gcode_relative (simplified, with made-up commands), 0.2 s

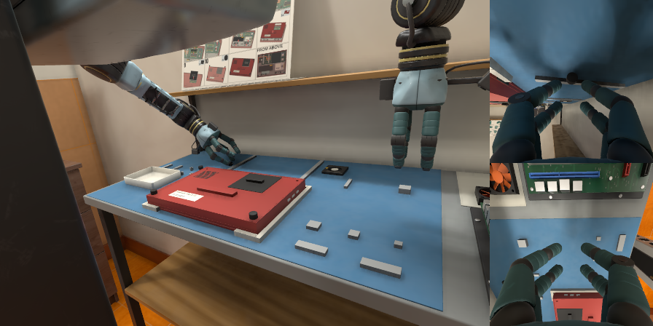R 368 -227 927, 0 0 -100, -100 0 0, 26, tips 19 -21 131, 19 21 131, -19 21 131, -19 -21 131. L 539 296 838, 17 -73 -67, 97 23 0, 26, tips 19 21 131, 19 -21 131, -19 -21 131, -19 21 131. Base. Camera -114 -250 1073, 76 57 -30, 57 -81 -11

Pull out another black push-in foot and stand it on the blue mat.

T1 G91 G1 X0.0 Y0.0 Z0.0 A0.0 B0.0 C0.0 S26.1
T2 G91 G1 X0.4 Y-0.3 Z-4.6 A0.0 B0.0 C0.0 S26.7
